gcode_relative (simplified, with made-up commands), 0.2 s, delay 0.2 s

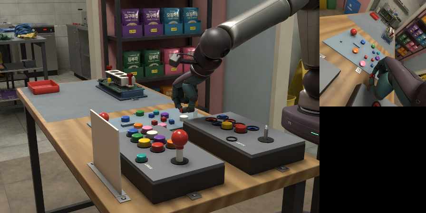R 597 22 58, 1 -1 -100, 14 -99 1, 3, tips 18 33 107, 18 59 108, 6 43 70, -10 41 62, -22 40 57. Camera 1038 922 363, -36 -89 -28, -92 38 -1

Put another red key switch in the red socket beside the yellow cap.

G91 G1 X-27.0 Y34.5 Z1.1 A0.2 B0.1 C-0.3 S2.7
M100 (ring) -0.2 -0.2 1.2
